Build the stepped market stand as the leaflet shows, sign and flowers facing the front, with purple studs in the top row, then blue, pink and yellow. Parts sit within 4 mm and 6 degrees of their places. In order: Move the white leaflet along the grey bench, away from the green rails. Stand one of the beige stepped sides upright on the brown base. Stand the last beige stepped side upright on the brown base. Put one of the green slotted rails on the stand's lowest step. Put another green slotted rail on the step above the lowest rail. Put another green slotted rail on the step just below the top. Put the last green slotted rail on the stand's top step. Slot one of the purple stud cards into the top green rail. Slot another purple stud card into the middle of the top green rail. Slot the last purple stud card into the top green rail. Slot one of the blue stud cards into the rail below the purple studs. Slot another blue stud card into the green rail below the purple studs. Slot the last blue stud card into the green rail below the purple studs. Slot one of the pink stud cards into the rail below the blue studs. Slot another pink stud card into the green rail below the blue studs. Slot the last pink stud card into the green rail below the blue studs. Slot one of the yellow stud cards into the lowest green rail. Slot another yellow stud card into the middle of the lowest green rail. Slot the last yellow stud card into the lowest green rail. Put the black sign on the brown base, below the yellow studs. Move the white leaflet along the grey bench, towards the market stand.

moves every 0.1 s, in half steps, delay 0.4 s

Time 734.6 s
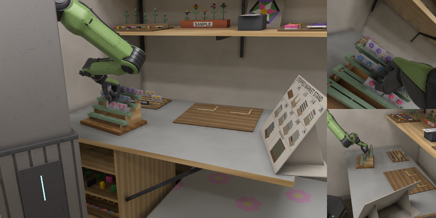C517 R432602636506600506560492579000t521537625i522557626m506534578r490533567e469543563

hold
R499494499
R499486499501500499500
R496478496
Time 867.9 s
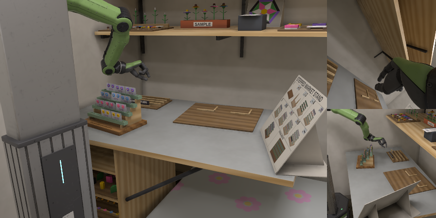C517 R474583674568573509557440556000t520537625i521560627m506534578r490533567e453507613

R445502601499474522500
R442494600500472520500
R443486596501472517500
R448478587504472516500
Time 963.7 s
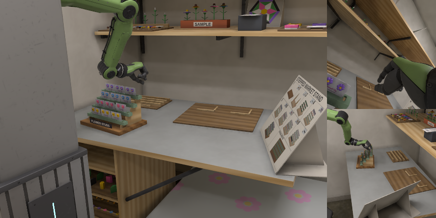C517 R475575622549576542554436554000t520534625i521557625m506534578r490533567e464492560

R501482497e500482500
hold
hold
hold
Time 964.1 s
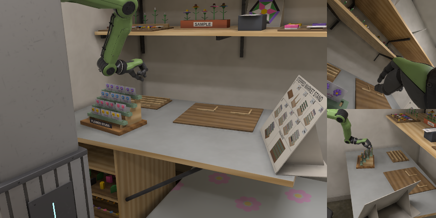C517 R475570622549576542554435554000t520534625i521557625m506534578r490533567e464488560

hold
R489508511498496507500
R480518525498494516500
R472526537498490527500
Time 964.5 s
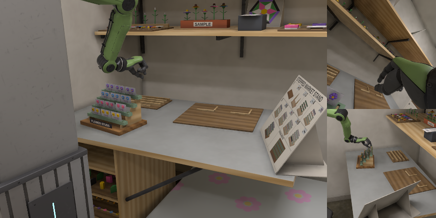C517 R475568622549576542554436554000t520534625i521557625m506534578r490533567e464485560

R463526543498486533500
R451520550500484537500
R445516552498484539500
R455520537494486535500
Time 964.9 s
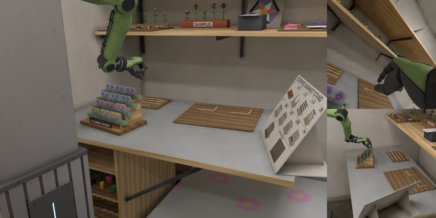C517 R473570624544579542556439556000t520534625i521557625m506534578r490533567e464486560

R471526520490490523500
R486524508493494514500
R494516500494498507500
R497508499497498503500
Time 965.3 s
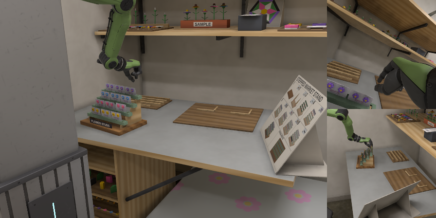C517 R462576635516588545563456564000t520534625i521557625m506534578r490533567e462484563

hold
hold
hold
hold
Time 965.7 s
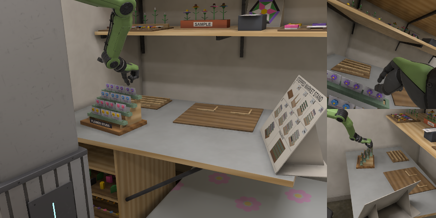C517 R457581637503591540565468569000t520534625i521557625m506534578r490533567e463488561

hold
R502500499
hold
hold
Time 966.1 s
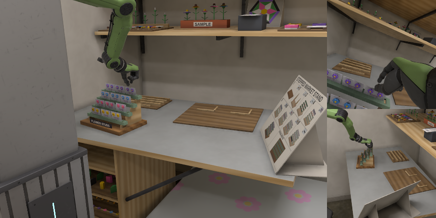C517 R457581638502592540565469570000t520534625i521557625m506534578r490533567e463488561

hold
R499498496
hold
R497498497
R497498499
hold
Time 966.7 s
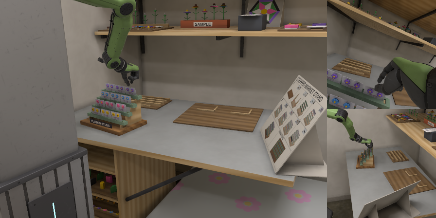C517 R457581638502592540565469570000t520534625i521557625m506534578r490533567e463488561

hold
R500502500
R500510500e501514497
R499522498e500524500
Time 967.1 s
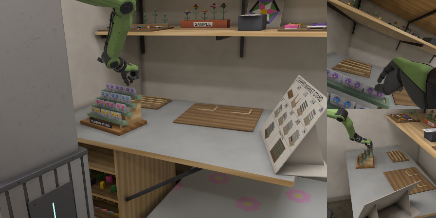C517 R457581637502592540565468569000t520534625i521557625m506534578r490533567e463487562

R500530500e499530503
R500526500e499526503
Re500512500
hold
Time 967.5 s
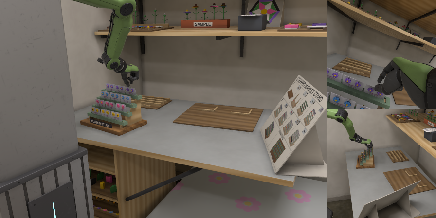C517 R457582637502592540565469570000t520534625i521557625m506534578r490533567e463488561

hold
hold
hold
R504496505
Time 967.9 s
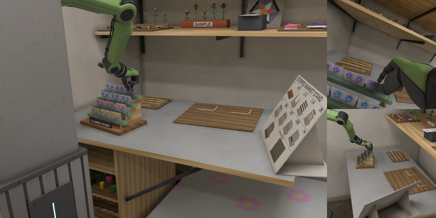C517 R457587637502592540565469569000t520534625i521557625m506534578r490533567e463493561

R507494508
R510494509
R509498507500500500500
R505498507
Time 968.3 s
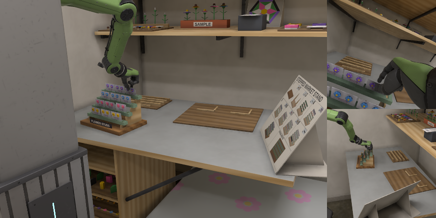C517 R457587637502592540565469569000t520534625i521557625m506534578r490533567e463493561

R501500502
R496502495
R494504491
R494504491
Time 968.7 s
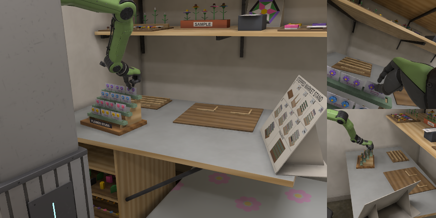C517 R459586639502592540564468570000t520534625i521557625m506534578r490533567e462492562

R493502494
R494500496500500500500
R497500497
R499500496
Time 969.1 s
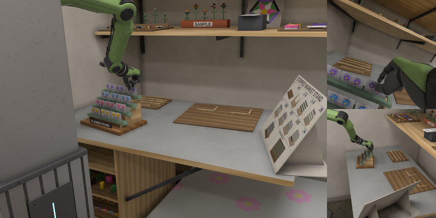C517 R458586638502592540565468570000t520534625i521557625m506534578r490533567e463493562

R499498498
R500492500
R499486498502498499500
R498480494506500498500
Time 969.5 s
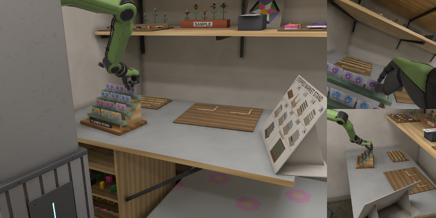C517 R458587637502592540565469569000t520534625i521557625m506534578r490533567e463493561

R494478491507500497500
R495488493506500498500
hold
hold
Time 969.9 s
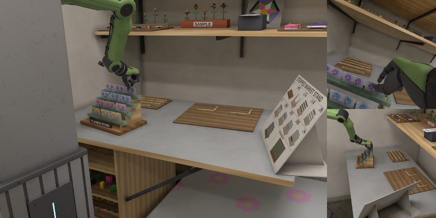C517 R457584637502591541564467570000t520534625i521557625m506534578r490533567e461490564

R502500499
hold
hold
R497492499e495490504
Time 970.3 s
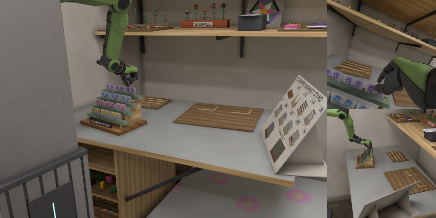C517 R457582636503590544564465568000t520534625i521557625m506534578r490533567e458484568

R499482498e495480504
R500478500e498478501
R502486499e502488499
hold
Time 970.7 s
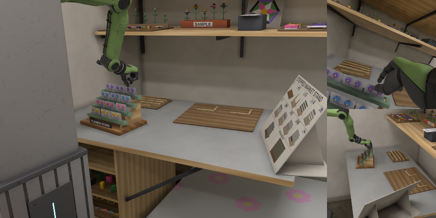C517 R457582636503590544564465568000t520534625i521557625m506534578r490533567e458484568

hold
hold
hold
R497486503507502495500
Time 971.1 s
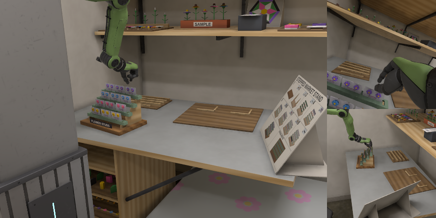C517 R457578636503590544564464568000t520534625i521557625m506534578r490533567e457481569

R495476509512506491500
R485482523507504497500
R474494538502502506500
R453502551498498512500
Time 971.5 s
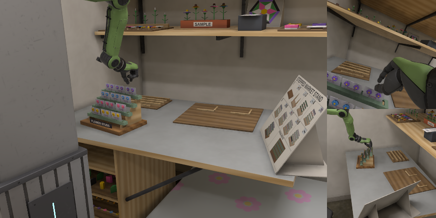C517 R457578636504589545564464568000t520534625i521557625m506534578r490533567e457481569

R439506552497494514500
R452512536496494510500
R470520516496498506500
R484518504497500503500
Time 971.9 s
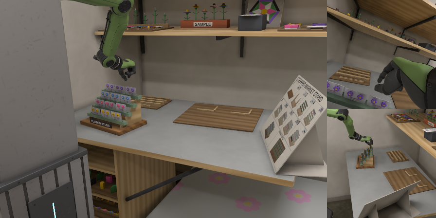C517 R453576643505588548566461565000t520534625i521557625m506534578r490533567e460486565

R493514498497498503500
R497506499
R500502500500500500500
hold
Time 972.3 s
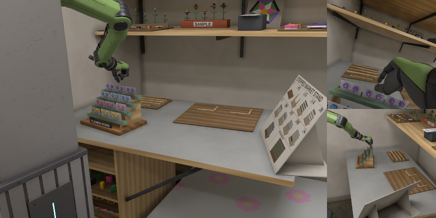C517 R443580649498589545567468567000t520534625i521557625m506534578r490533567e459501560

hold
R497498499
R497498497
R497498497
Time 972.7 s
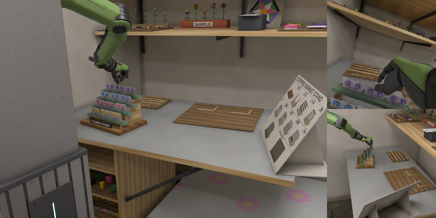C517 R443581649497590544566469568000t520534625i521557625m506534578r490533567e459503559

hold
hold
hold
R500504500
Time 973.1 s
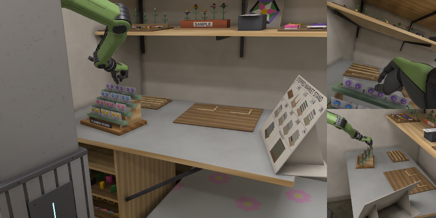C517 R442581649497590544566469568000t520534625i521557625m506534578r490533567e459503559

R500516500e500516500
R500528500e501528502
R500530500e501530502
R500518500
hold
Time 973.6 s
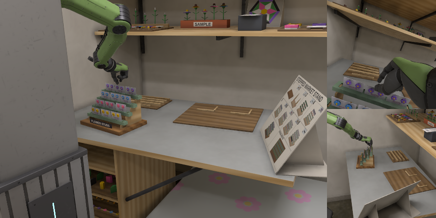C517 R442582649497590544566469568000t520534625i521557625m506534578r490533567e459504559

hold
hold
hold
hold
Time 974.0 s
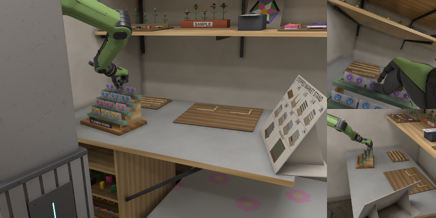C517 R442587649497590544566469568000t520534625i521557625m506534578r490533567e459509559

R503496503
R509492505502500499500
R512494508
R509498507
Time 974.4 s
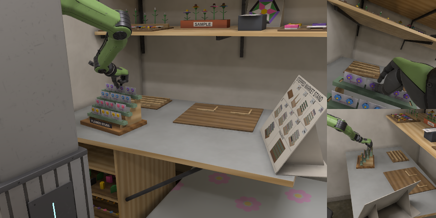C517 R442587649497590544566469568000t520534625i521557625m506534578r490533567e459509559

R504500505
hold
R497502497
R493504492
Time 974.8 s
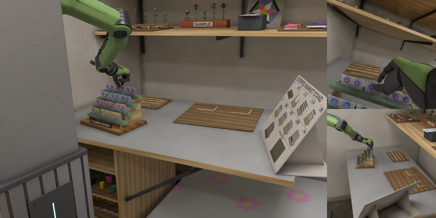C517 R444586650497589545566468568000t520534625i521557625m506534578r490533567e459508559

R492504490
R495502493500500500500
R498502494
hold
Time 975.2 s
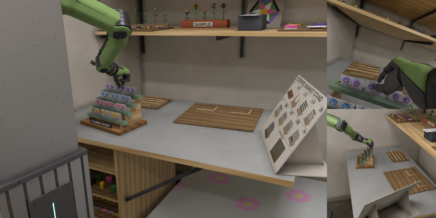C517 R444586650497590544566469568000t520534625i521557625m506534578r490533567e459508559

R497500499
R497498499
R499494496
R499486496502498499500
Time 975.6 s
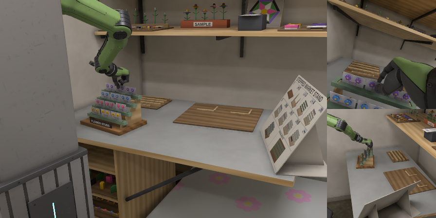C517 R443587649497590544566469568000t520534625i521557625m506534578r490533567e459509559

R496480495504498499500
R496474495506500498500
R497470497507500497500
R493468498507500497500
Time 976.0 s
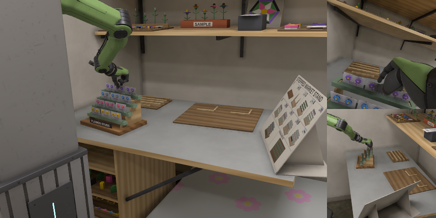C517 R443586648497590544566469568000t520534625i521557625m506534578r490533567e459508559

R469470497507498495500
R441472493503496497500
R421476495499492496500
R412480496495490493500
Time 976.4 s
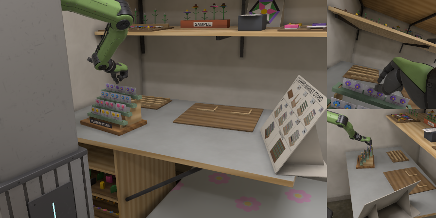C517 R442580648498588548565464567000t520534625i521557625m506534578r490533567e460500562

R418478498495490493500
R432474501494490491500
R453474501496490491500
R470478501499492492500
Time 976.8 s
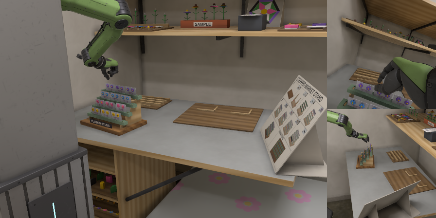C517 R429574647499587549561462569000t520534625i521557625m506534578r490533567e458499564

R487486501500496494500
hold
hold
hold
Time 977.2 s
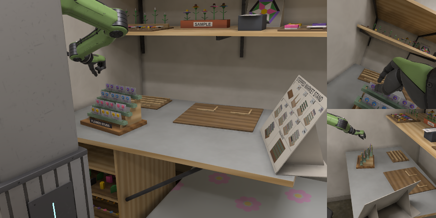C517 R415569647502589546553460575000t520534625i521557625m506534578r490533567e455507563

R500504500e501504502
R500514500e501516502
R500530500e500530500
R500546500e499544498
R498556501e499554496
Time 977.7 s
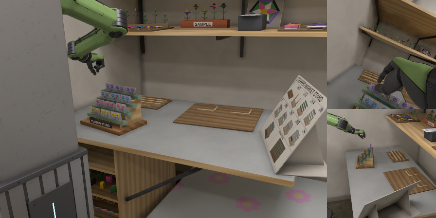C517 R415568647503589546552460575000t520534625i521557625m506534578r490533567e455507564

R498552501e499550498
R497546499e499546498
R499544498e500544500
R499544498e500544500
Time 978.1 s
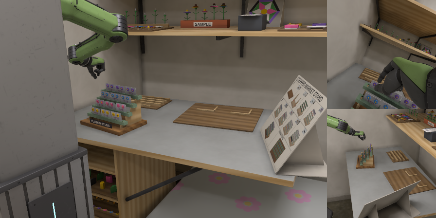C517 R415574647503589546552460575000t520534625i521557625m506534578r490533567e455513564

R498540501e501540502
R498530501e501532504
hold
hold
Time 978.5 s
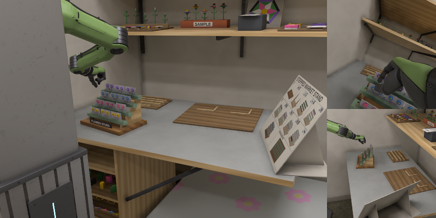C517 R415585647503589545552460576000t520534625i521557625m506534578r490533567e455524563

hold
hold
hold
R504500499500506500500
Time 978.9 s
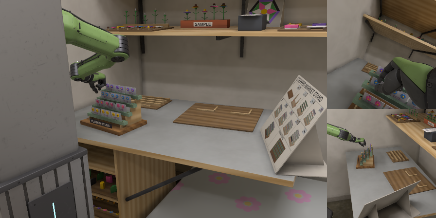C517 R415591647503589546552459575000t520534625i521557625m506534578r490533567e455531564

R506496498501514502500
R515484511504518500500
R526474526507518497500
R530484531506514498500
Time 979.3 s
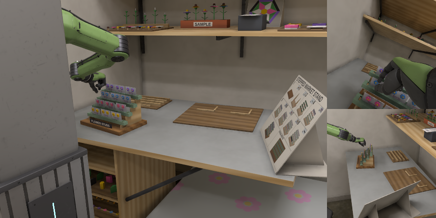C517 R415591647503589546552459575000t520534625i521557625m506534578r490533567e455531564

R526502526503510501500
R516510513
R505512502499500503500
hold
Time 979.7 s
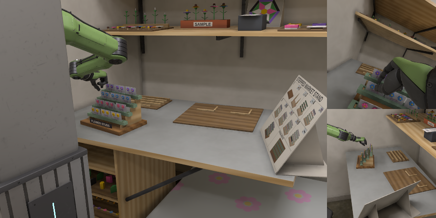C517 R418588650509587548560457567000t520534625i521557625m506534578r490533567e453533564

R500502500
hold
hold
R499498498
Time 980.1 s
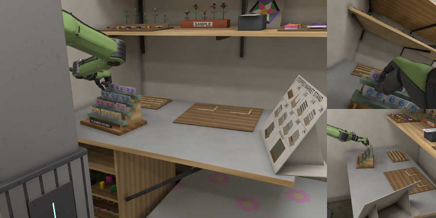C517 R422590653509588547564458565000t520534625i521557625m506534578r490533567e452535564

hold
hold
hold
R498504501e498508501
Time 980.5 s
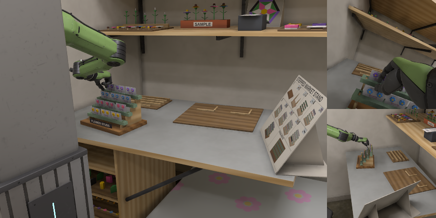C517 R422590653509588547564459565000t520534625i521557625m506534578r490533567e452535564

R498516501e498518501
R500526500e500530500
R500528500e500530500
R500518500e500520500
hold
